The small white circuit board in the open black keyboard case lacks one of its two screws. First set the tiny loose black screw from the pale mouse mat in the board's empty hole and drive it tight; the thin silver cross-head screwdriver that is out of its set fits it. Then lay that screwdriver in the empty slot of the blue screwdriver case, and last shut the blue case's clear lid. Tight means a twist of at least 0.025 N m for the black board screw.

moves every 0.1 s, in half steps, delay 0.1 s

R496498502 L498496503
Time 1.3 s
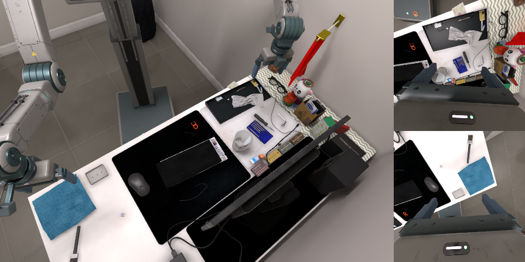C562 R402659286500600500403500476110e382638368 L581665408500600500597500524110e576597497

L498502503
L500512503500496500487
R499498502 L503542500500492500500
L508578496500484500475
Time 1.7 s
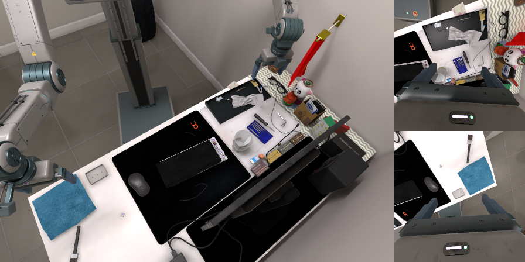C562 R402659286500600500403500476110e382638368 L582667407500600500597500526107e575602497

L511610491498480499500
L513632489498476499488
L514640488501474498500
L514644488501472498489
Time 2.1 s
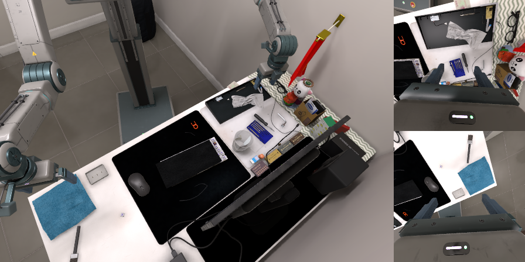C562 R403659286500600500403500476110e382638368 L584687406499600500593501538073e565626494

L514642488501474498500
L514638488498474499500
L511614491498478499500
L506582495500484497500
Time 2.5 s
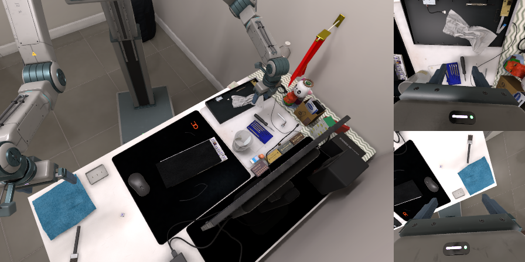C562 R402659286500600500403500476110e382638368 L587710403499600500586501551062e553643487

L504546498
L502520501500496497497
L500504500
hold
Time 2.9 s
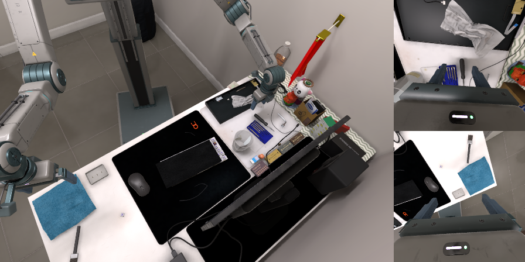C562 R402659286500600500403500476110e382638368 L587716403500600500584500554062e550646485

L499496502500500500500
hold
hold
hold
hold
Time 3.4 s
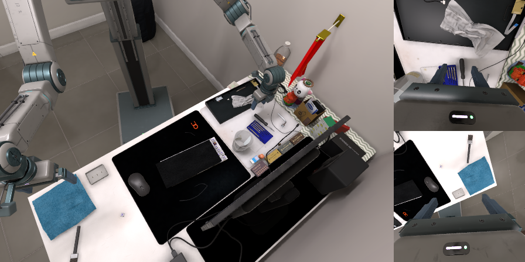C562 R402659286500600500403500476110e382638368 L587716403500600500584500554059e550646485

hold
L496494502
L496492502
hold
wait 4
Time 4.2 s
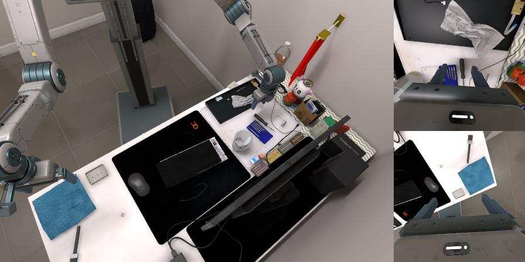C562 R402659286500600500403500476110e382638368 L587715403500600500584500554059e550646485

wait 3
L503500502500500500497
L513506502500500500485
L534520504
L554534504500500500471
L570544506
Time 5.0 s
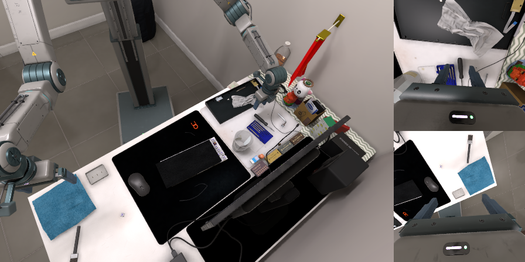C562 R402659286500600500403500476110e382638368 L592718403500600500584500554030e551646482

L578550504498500499487
L580550505
L575548505498500499497
L556536503
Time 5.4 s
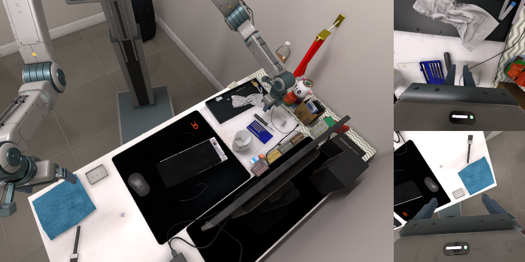C562 R403659286500600500403500476110e382638368 L605727404499600500584501554014e551646472

L537522504501500498500
L518508503
hold
L500498503
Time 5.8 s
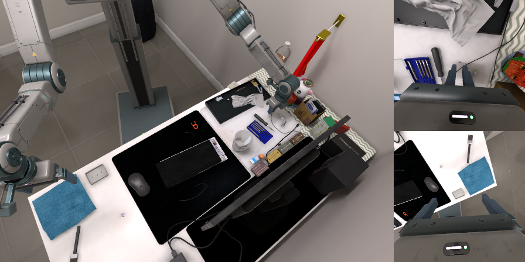C562 R402659286500600500403500476110e382638368 L610730404500600500584500554014e551646467

hold
hold
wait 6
L497500500
L497506500
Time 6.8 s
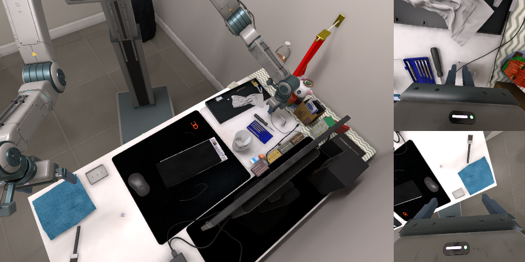C562 R402659286500600500403500476110e382638368 L610731404500600500584500554014e551646467

L497518500
L497530500
L497532500
L497528500
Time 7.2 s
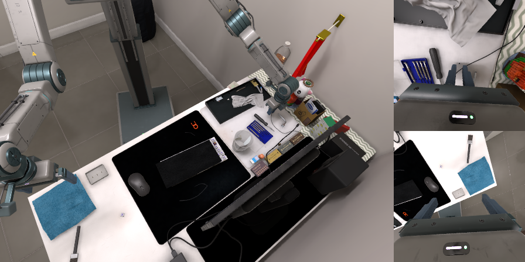C562 R402659286500600500403500476110e382638368 L610734404500600500584500554014e550647464

L498518503
L498510503
L499502502
hold
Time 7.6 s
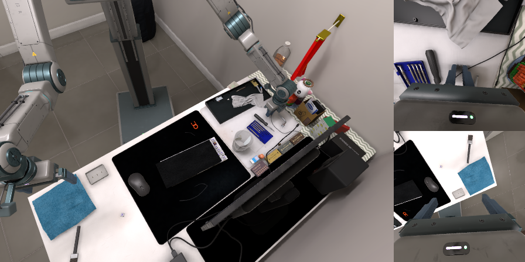C562 R402659286500600500403500476110e382638368 L610738404500600500584500554014e549647462

hold
hold
L496496502500500500497
hold
hold
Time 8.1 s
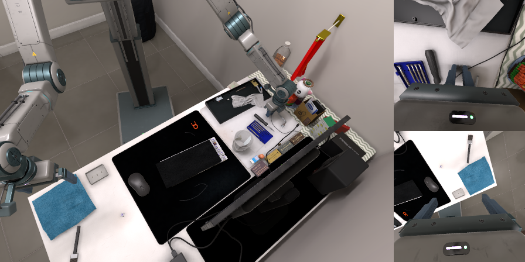C562 R402659286500600500403500476110e382638368 L610738404500600500584500554011e549647461

L499496502500500500497
hold
L499496502498500499497
hold
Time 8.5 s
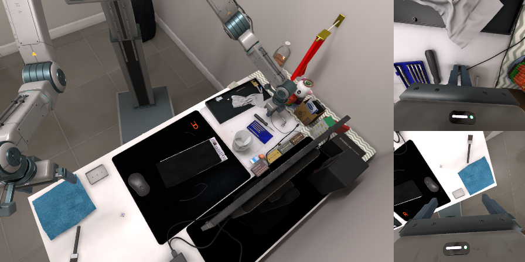C562 R402659286500600500403500476110e382638368 L610738404500600500584500554003e549647461

hold
L497496500500500500500
L497496500
L497496500500500500508
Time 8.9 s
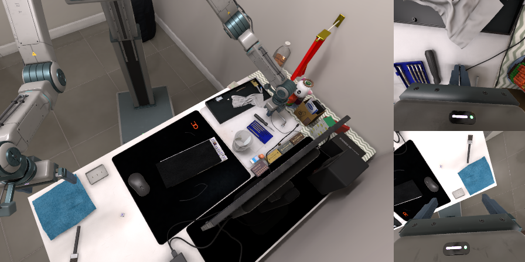C562 R402659286500600500403500476110e382638368 L610738404500600500584500554003e549647462

hold
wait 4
L499490502
L499482502
L496462502
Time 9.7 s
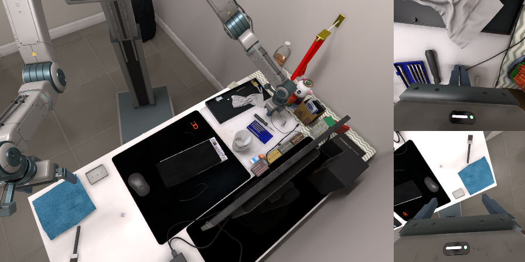C562 R402659286500600500403500476110e382638368 L610737404500600500584500554003e549647462

L489442505
L469432512
L444430519
L411446528
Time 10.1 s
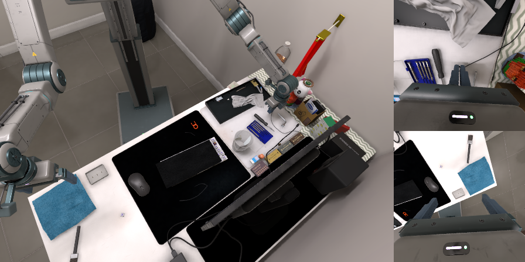C562 R403659286500600500403500476110e382638368 L606728405501600500584500554003e551646473

L388464536
L370484540
L363494544
L360502545
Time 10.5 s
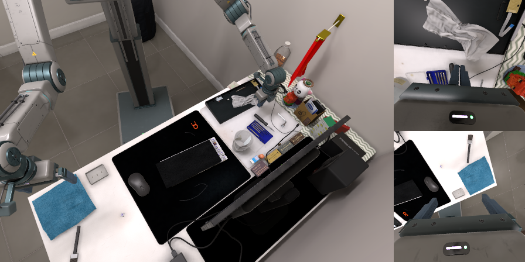C562 R402659286500600500403500476110e382638368 L588724411501600500584499554003e549646490

L359504546
L363504544
L371504543
L398502533
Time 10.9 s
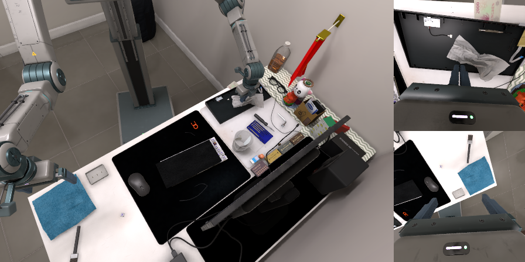C562 R402659286500600500403500476110e382638368 L566725418501600500584500554003e543647503

L430500522
L463498510
hold
hold
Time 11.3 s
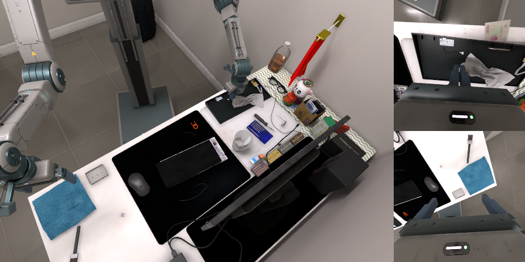C562 R402659286500600500403500476110e382638368 L557725421500600500584500554003e540649507

hold
hold
hold
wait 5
L492498504
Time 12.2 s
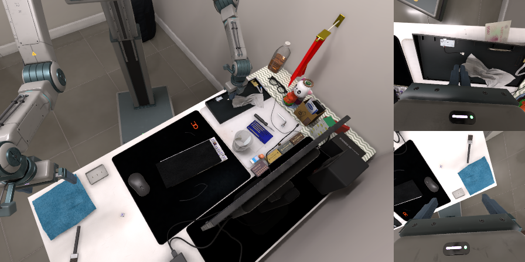C562 R402659286500600500403500476110e382638368 L557726421500600500584500554003e540649507

L485500507
L466504513
L450510518
L438514525
